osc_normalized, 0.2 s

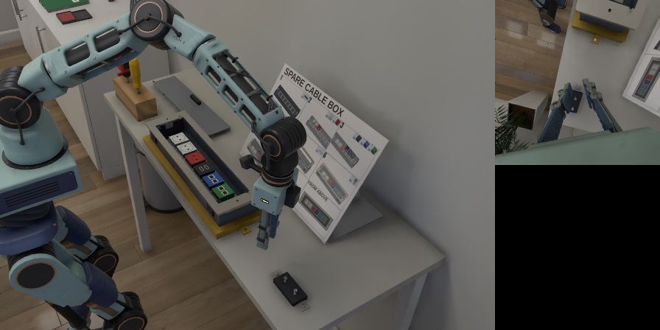R 415 -427 110, -5 8 -100, 85 53 0, 28. Base. Camera -25 -1100 974, 39 67 -64, 87 -50 0

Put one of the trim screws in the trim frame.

[0.033, -0.282, -0.044, -0.041, -0.033, 0.092, 0.59, 0.000, 0.000, 0.000]
